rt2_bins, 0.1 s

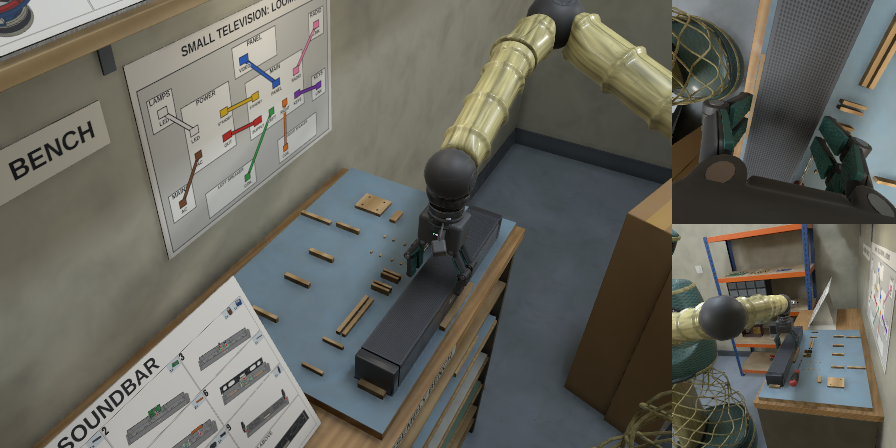R 602 -153 86, -1 0 -100, 93 -37 -1, 86. Base. Camera 631 727 897, 15 -77 -62, -98 -18 -1

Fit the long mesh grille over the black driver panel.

0 127 128 135 128 128 128 60 128 128 128
